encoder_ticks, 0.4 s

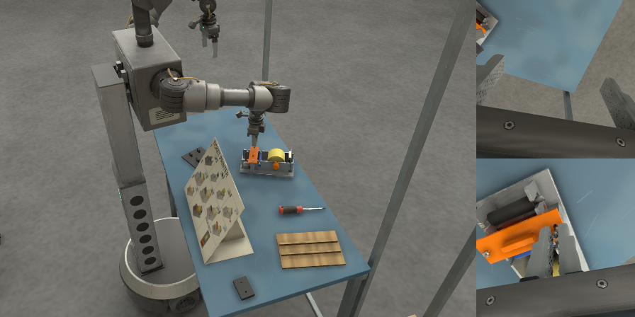R joints 82 16 -110 99 -69 -11 -147, 466 -124 953, 0 0 -100, 66 75 0, 8. L joints 135 24 -96 130 -71 39 -159, 361 140 1333, 0 0 -100, 0 100 0, 110. Torso joints 903. Base. Camera -248 -1452 2124, 33 69 -64, 91 -42 0
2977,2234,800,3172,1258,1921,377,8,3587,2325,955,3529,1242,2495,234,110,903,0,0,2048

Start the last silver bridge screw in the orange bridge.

2964,2231,794,3157,1269,1912,365,0,3587,2324,954,3529,1242,2495,234,110,903,0,0,2048
